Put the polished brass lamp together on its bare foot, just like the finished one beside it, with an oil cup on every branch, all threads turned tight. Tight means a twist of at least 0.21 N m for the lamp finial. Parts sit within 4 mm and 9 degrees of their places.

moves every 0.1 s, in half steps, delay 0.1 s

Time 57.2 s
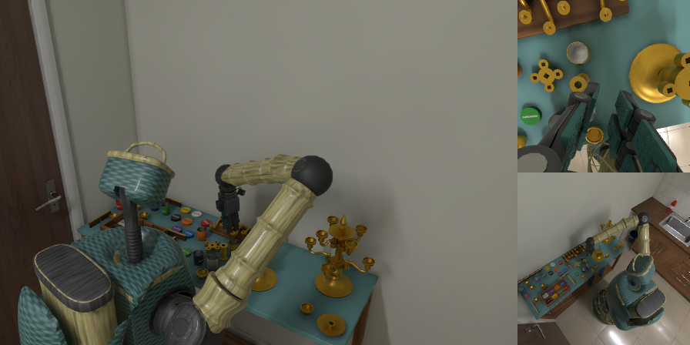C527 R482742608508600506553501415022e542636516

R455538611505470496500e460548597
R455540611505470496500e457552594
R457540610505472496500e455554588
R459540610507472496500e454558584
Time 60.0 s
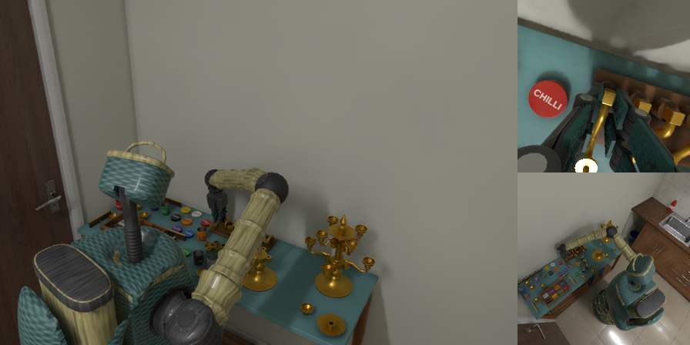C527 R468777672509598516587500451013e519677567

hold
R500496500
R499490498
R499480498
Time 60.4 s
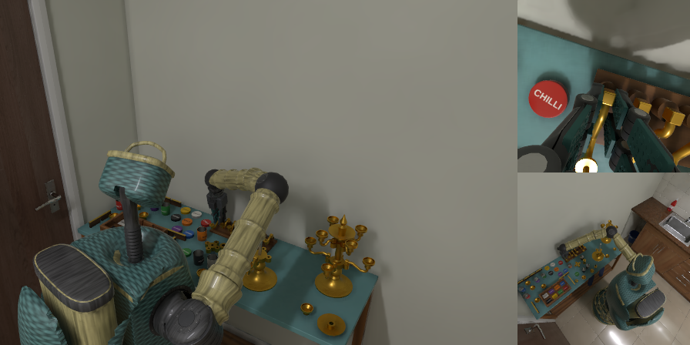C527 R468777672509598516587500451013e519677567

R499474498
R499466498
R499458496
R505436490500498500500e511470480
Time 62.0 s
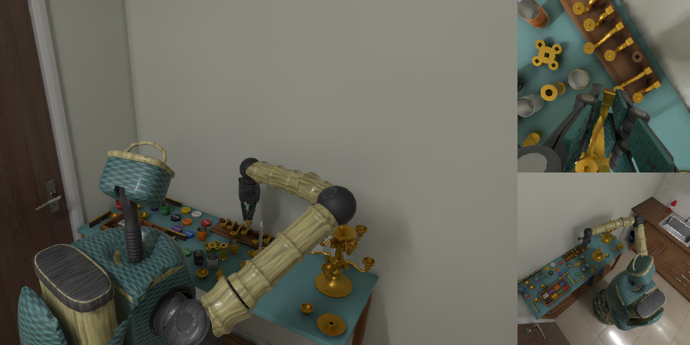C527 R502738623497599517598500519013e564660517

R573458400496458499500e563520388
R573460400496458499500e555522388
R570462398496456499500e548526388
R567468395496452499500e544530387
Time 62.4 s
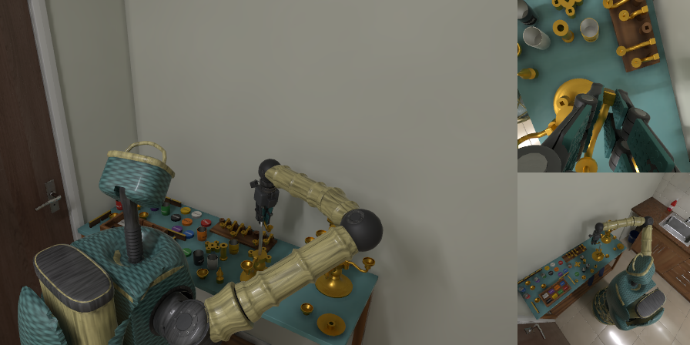C527 R517729602493599514587500548013e577663492

R558482391496448499500e541538390
R536508396498444499500e533544407
R512532405497444497500e528546425
R489550426495452497500
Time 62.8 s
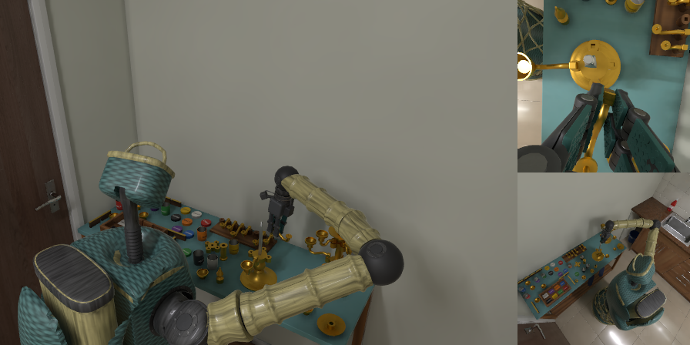C527 R527728579489599510562499578013e586671468

R473556450496462499500
R473546472498474501500
R481528485500484500500
R491512492
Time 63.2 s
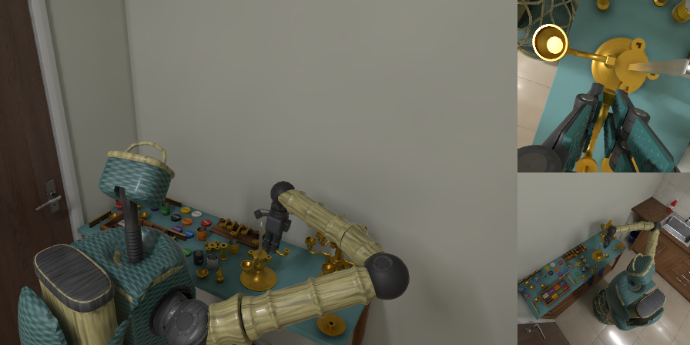C527 R522738570488599506541500591013e589678463

hold
hold
R499498502
R499500502
R503504512
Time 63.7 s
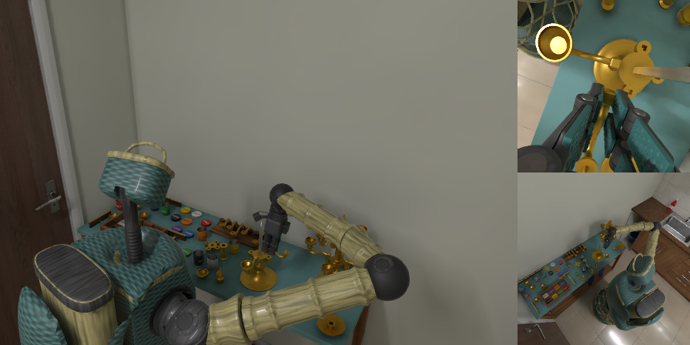C527 R522739569488599505540500592013e589678463

R509512522499500498500e502508522
R513522538
R516532547499500498500
R513534538499498498500
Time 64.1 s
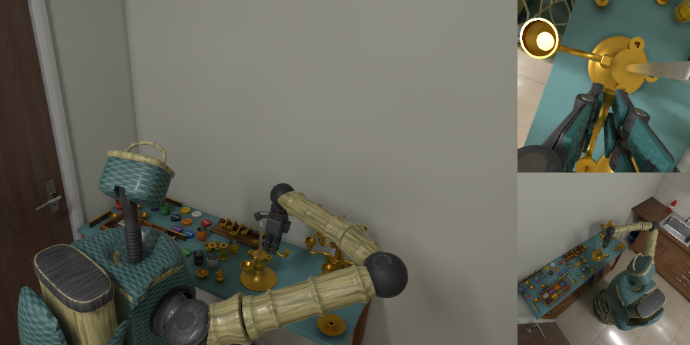C527 R523741572488599505540500592013e589680467

R506532521
R502528508
R501526502e504514505
R498524501e504516505
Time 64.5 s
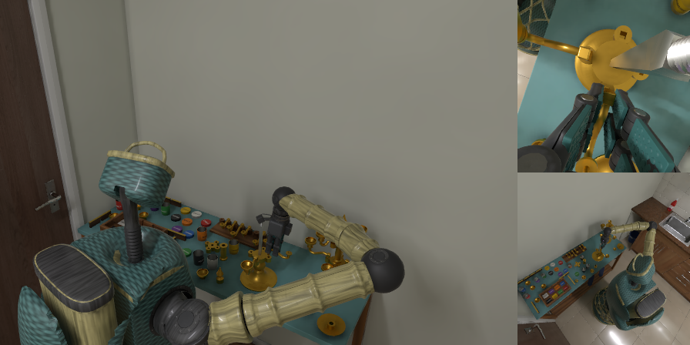C527 R526749579489599504539500592013e589682472

R498522501e502510506
R498520501e503510503
R498516501
R498508501
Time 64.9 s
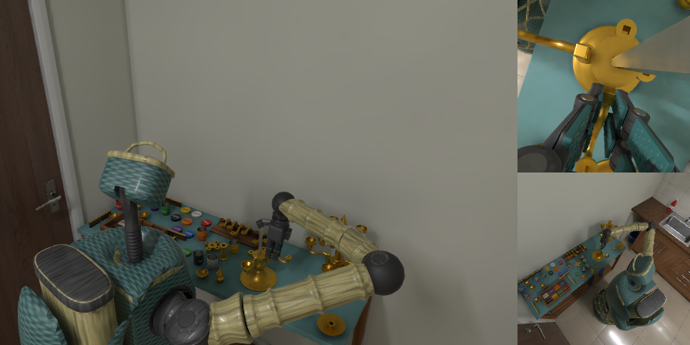C527 R526754579489599504539500592013e590684473

R498502501
hold
hold
R498500501500500500510
R498500501500500500509
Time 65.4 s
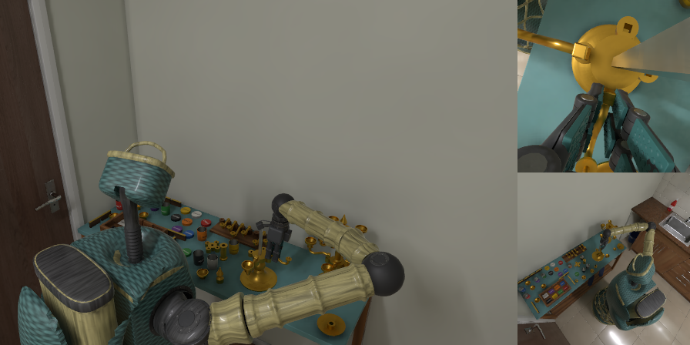C527 R526755579489599505539500592013e590685473

hold
hold
R500492500
R502478499
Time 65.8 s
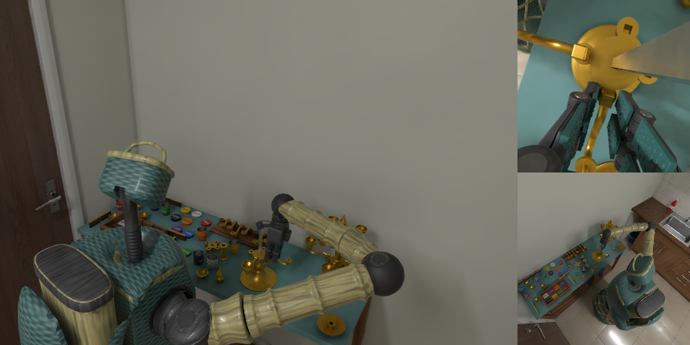C527 R525755579489599505539500592022e590685473

R505458503500504500500
R509440508500508500500e493478496
R514444525500520500500
R520464546500536500500
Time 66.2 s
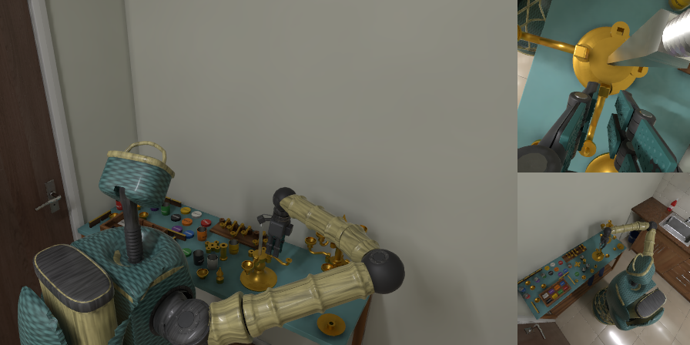C527 R527747580489599505542500591022e589681472

R519486572501554502500e485478542
R512500592501570502500e481478562
R501512602502580501500e473474579
R484520603504586501500e466470585
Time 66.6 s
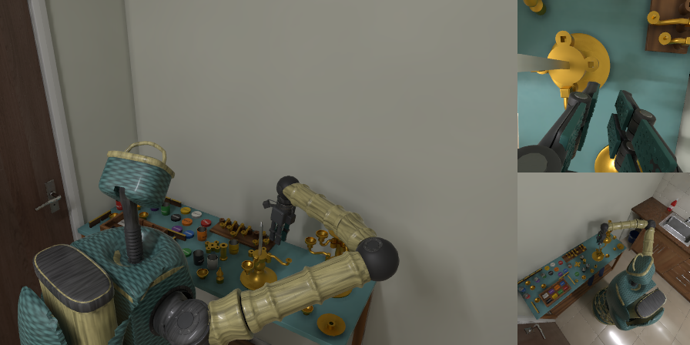C527 R531743594491599509572501569022e586676481

R468532599504588501500e460470591
R453542595504588501500e450470600
R443548590506586498500e443470604
R440548580506578498500e438474601
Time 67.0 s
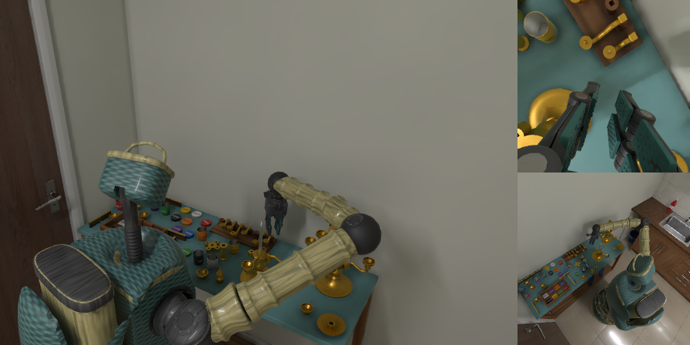C527 R525749615498599514599501512022e577670501

R445542568504566499500e441478590
R456536555504554499500e447486574
R468526539504540499500e459490554
R478518523504526499500e473496535
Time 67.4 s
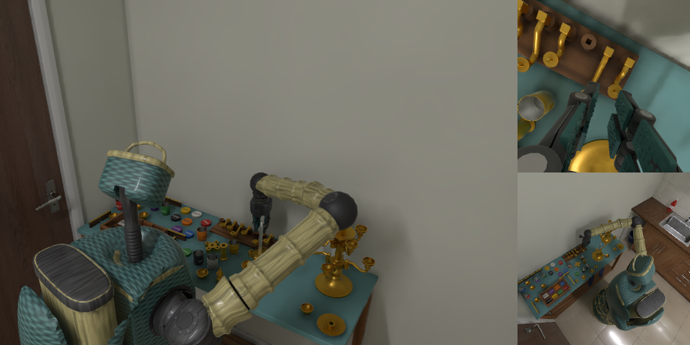C527 R514758630507599516593500462022e565666521

R489508514502514499500
hold
hold
hold
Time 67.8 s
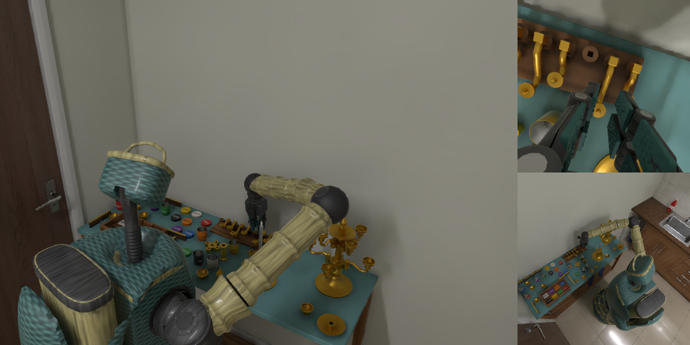C527 R511760634509598516587500451022e561665526

hold
hold
R505504511
R513510523
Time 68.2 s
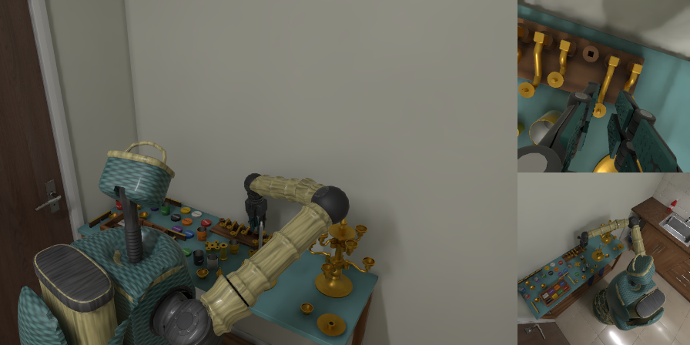C527 R511760634509598516587500451022e561665526

R521524538
R526536545e498534530
R519546536e500538529
R510554520e502534522
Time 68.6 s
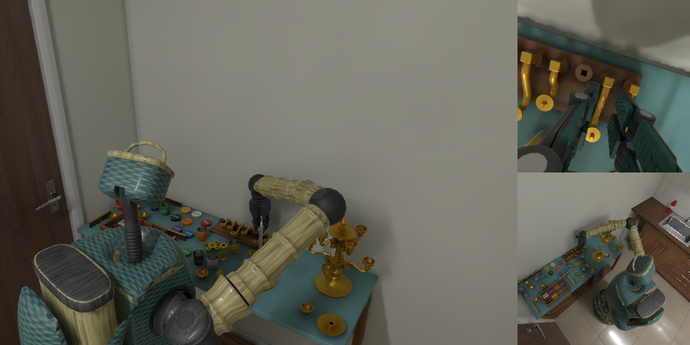C527 R516766642509598516587500451022e560670530

R504550507e502524514
R501540502e501518510
R500524500
R500512500
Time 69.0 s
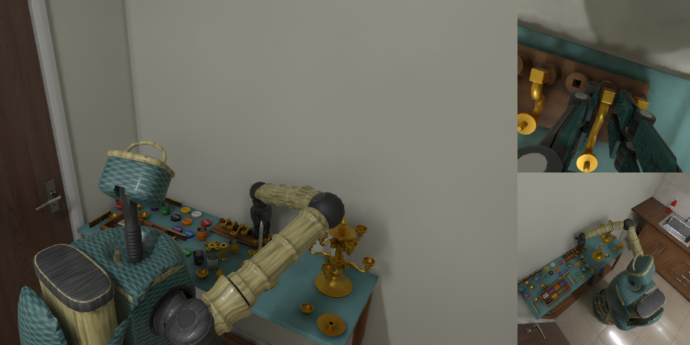C527 R517776644509598516587500451022e560676534

hold
R498502501500502500478
hold
hold
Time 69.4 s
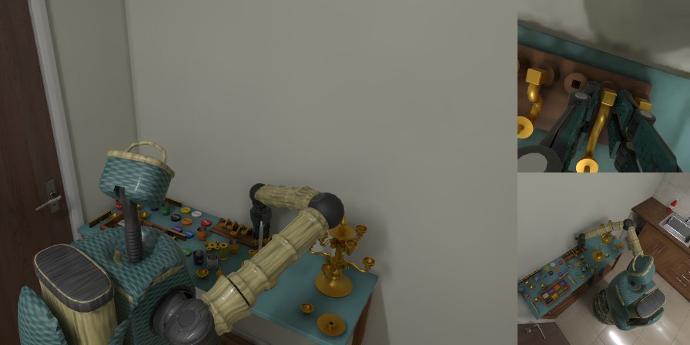C527 R517777644509598516587500451022e560676535

hold
R499498498
R499494498
R499488498
R499482498
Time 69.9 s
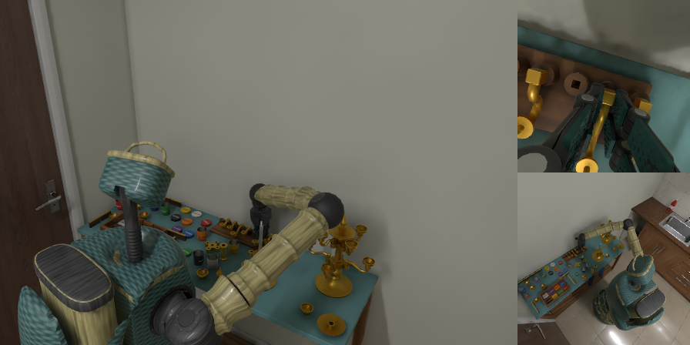C527 R517777644509598516587500450013e560676535

R499478498
R498470499e502490491
R498460499e501486489
R498442494500504500500e497474484
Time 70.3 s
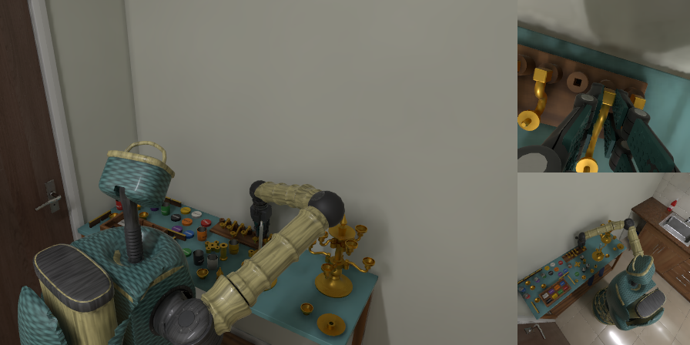C527 R517772643509598516587500450013e560674533

R499426488500510500500e495460476
R498428471498528501500e492452473
R497442453497548503500e489444470
R498454436497568503500e485438465
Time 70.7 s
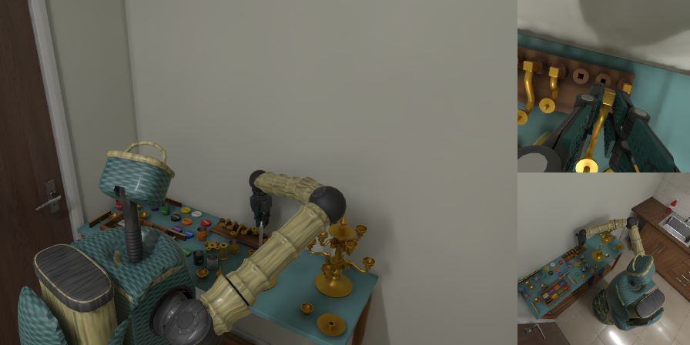C527 R516759640510598515581500442013e559666529

R496456424495582504500e482434459
R494458416495588504500e483436455
R494458416495588506500e483438451
R497460420495586506500e484442446
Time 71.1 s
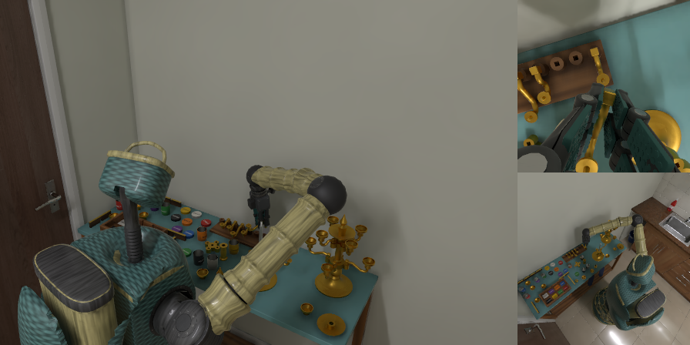C527 R515749625514599507538501407013e556652519

R496460424497582505500e484446446
R495468435497570505500e486454452
R496474449499556502500e488464460
R498482465499538502500
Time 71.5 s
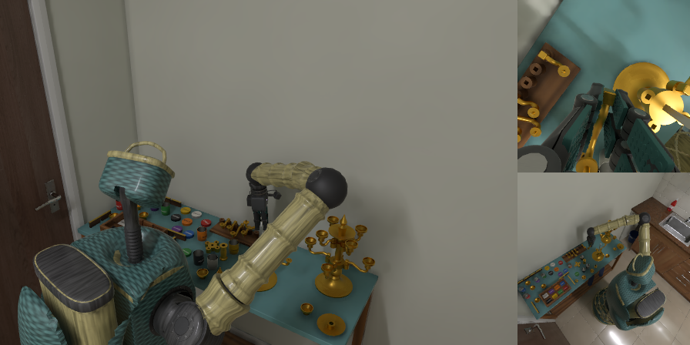C527 R514741609511599499480501402013e553640508

R500488479499522502500
R501496489498512501500
hold
R498500501500500500500
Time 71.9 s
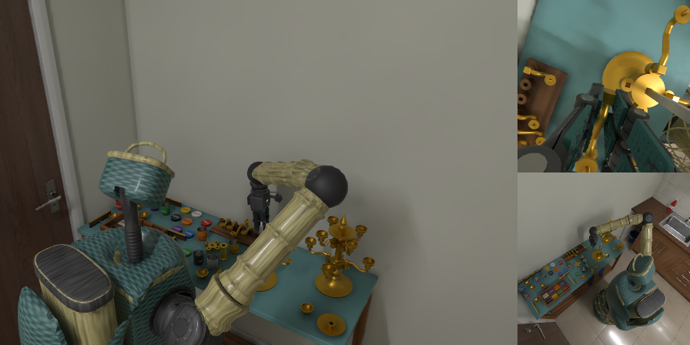C527 R514739604509599496462500408013e552637504

hold
R498498499
R491502492
R482508482
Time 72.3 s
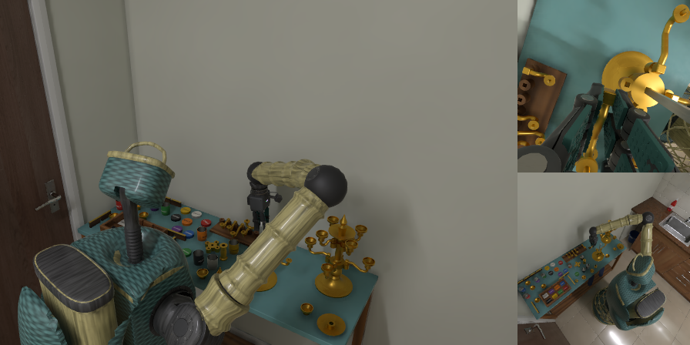C527 R514739603509599496461500408013e551637504

R469514465e498492492
R457518454500502500500e495488489
R452520451e491486490
R455522453e490488493
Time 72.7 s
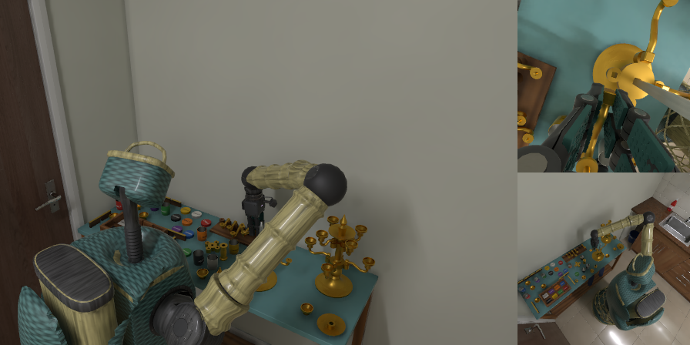C527 R508742597510599496460500408013e550634502

R470526467e494496502
R484530482498500501500e499504511
R494528493e502508514
R498526499e501508512
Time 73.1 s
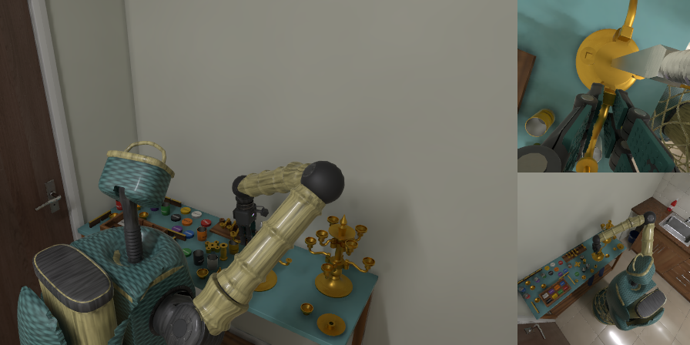C527 R501747590510599496460500408013e549633502

R498522501e501508510
R500520500e503508510
R502520499e503508510
R500516500e502506508
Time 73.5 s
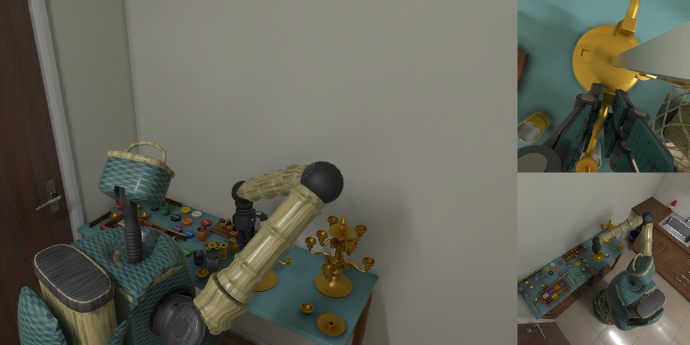C527 R501753590510599496460500408013e549635505

R499510498e501504504
Re501502502
hold
hold
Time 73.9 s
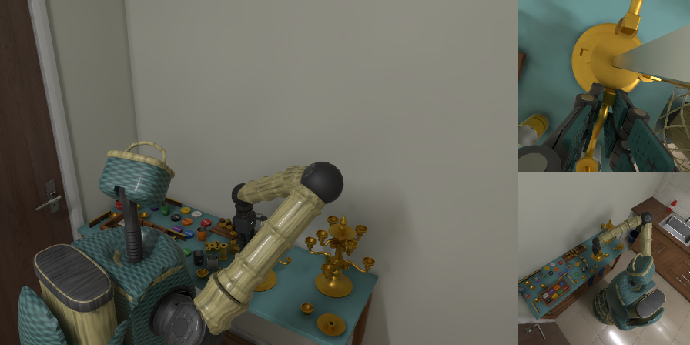C527 R501755590510599496460500408013e549635506

R499502498500500500510
R499502498500500500509
R500500500
hold
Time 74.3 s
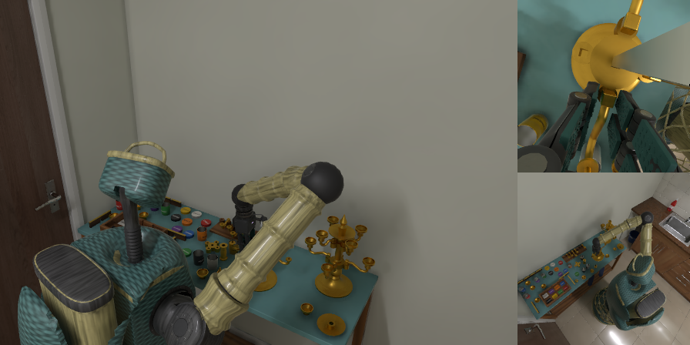C527 R501755590510599496460500408022e549635506

R498492501
R498480501
R495460506500498500500e496490487
R493440510499494498500e496488485
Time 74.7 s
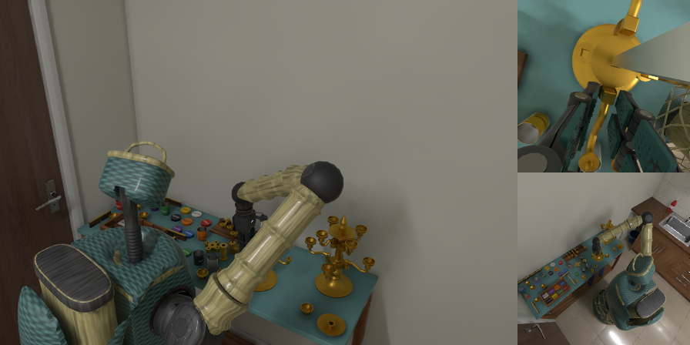C527 R501752590510599496460500408022e549635505

R490442524499486498500
R487462541499474498500
R484486565499458498500e495520545
R479500585499442498500e497536568
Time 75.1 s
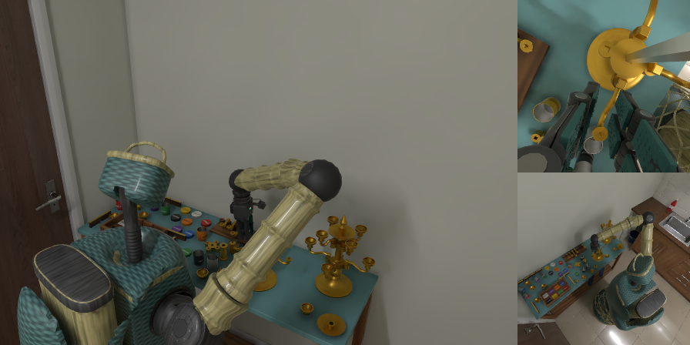C527 R498742596512599497474500403022e547633504

R475512599499432498500e496548580
R475524607501424496500e494556585
R474536612503420495500e494564587
R474544610503420497500e495568583
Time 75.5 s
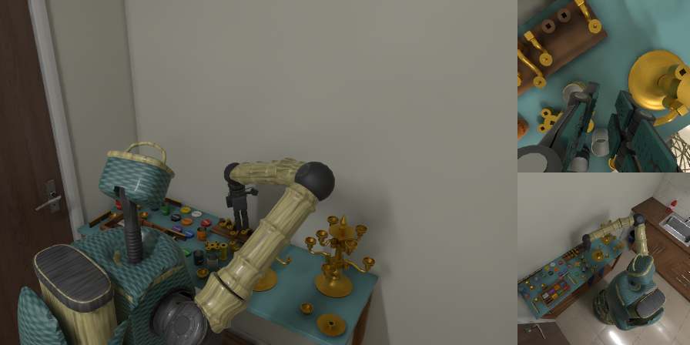C527 R494745618514599503526499403022e547643521

R473548602504424499500e497568574
R478548594506428498500e496568566
R480542581506438498500e497560553
R483536563506450498500e498552542
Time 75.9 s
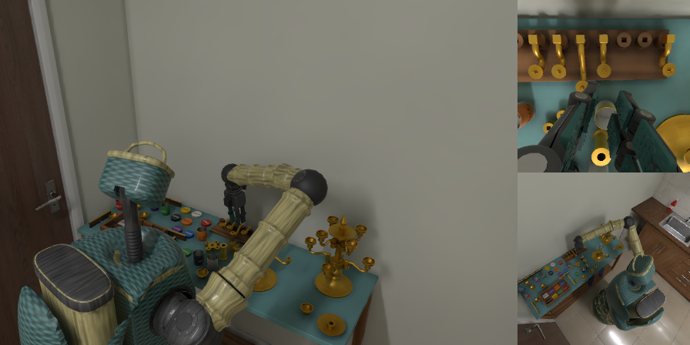C527 R489755639511599511572500431022e545657537

R488526545506464498500
R492516529504476499500
R496508516502488499500
R498502507
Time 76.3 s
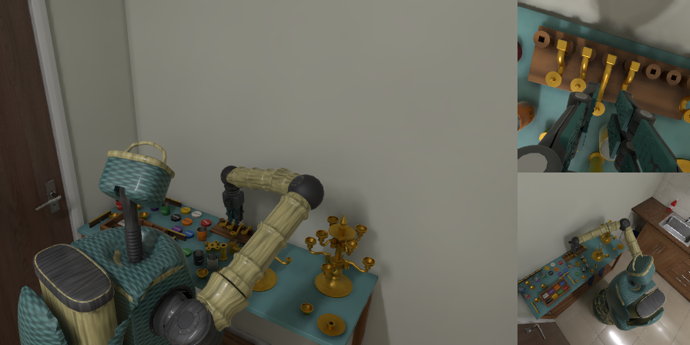C527 R487760648509598515586500450022e544666544

hold
hold
hold
R507504510
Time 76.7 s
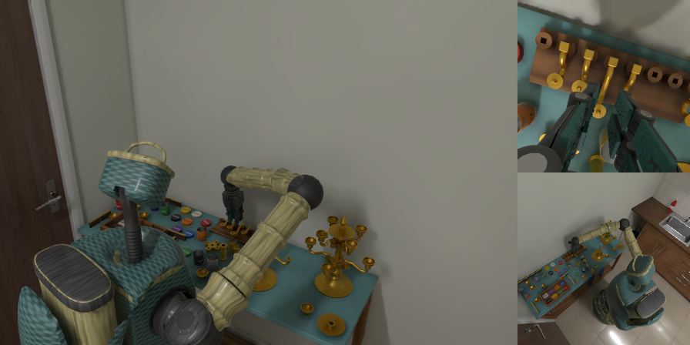C527 R487760648509598516587500450022e544666545

R513510523
R519524538e499530519
R524536545500498500500e501542525
R520550534e500540523
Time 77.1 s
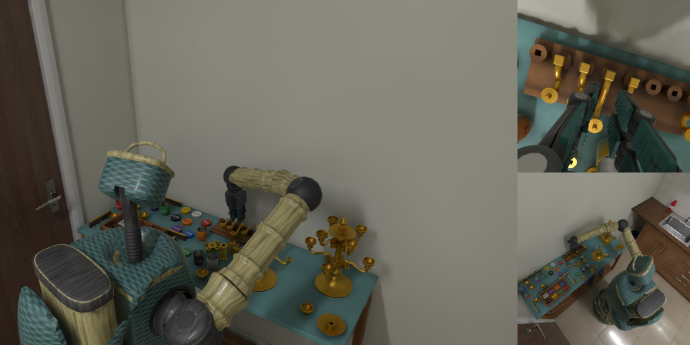C527 R489762653509598516587500450022e544669547

R511554518e499530517
R504550505e500524513
R499540502e500518508
R500524500e501512504
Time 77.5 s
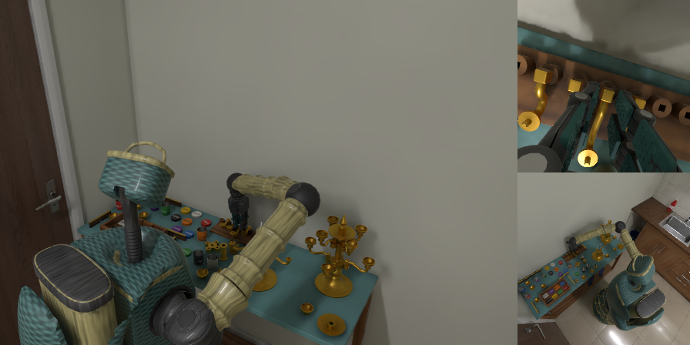C527 R492773658509598515587500451022e544677552

R500510500
R499502498
R500502500502500499478
R500502500
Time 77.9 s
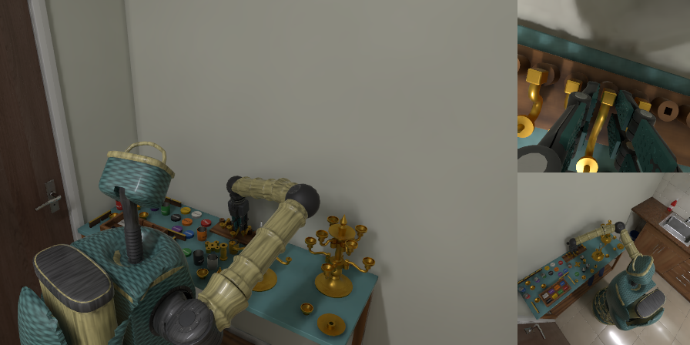C527 R492777658509598516587500451022e544679552

R500500500500500500500
hold
R498498499
R498494499
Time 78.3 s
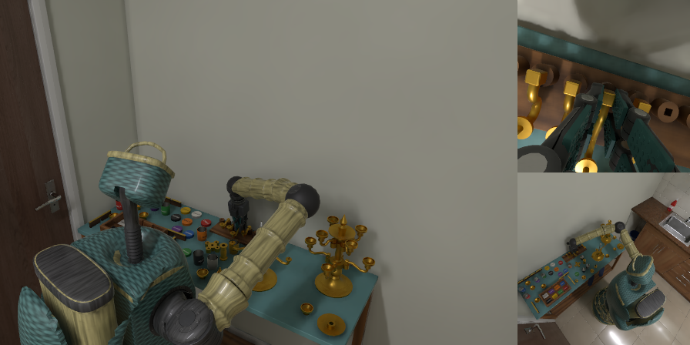C527 R492777658509598516587500451013e544679552

R498488499
R498480499
R499476496
R499470496
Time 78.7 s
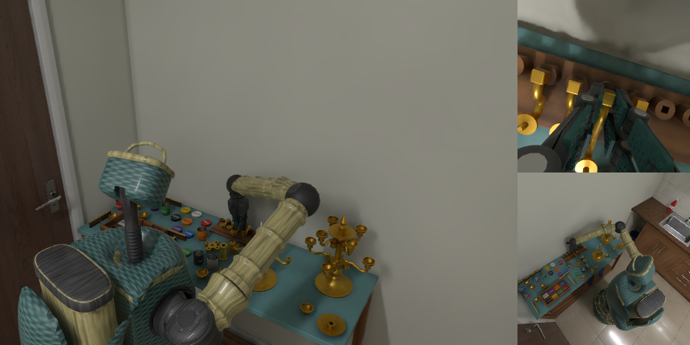C527 R492774658509598516587500451013e543677552

R499460496e504486491
R501438496500496500500e508480483
R505422490500486500500e513472473
R515428473498464501500e534478459
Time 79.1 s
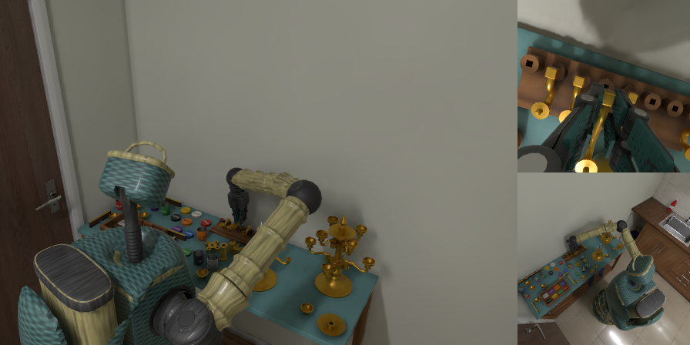C527 R492764657509598517588500453013e544673549

R523446458498444501500e553494447
R532456447498426501500e569510436
R536460437498416501500e574520432
R537462433498410501500e573526431
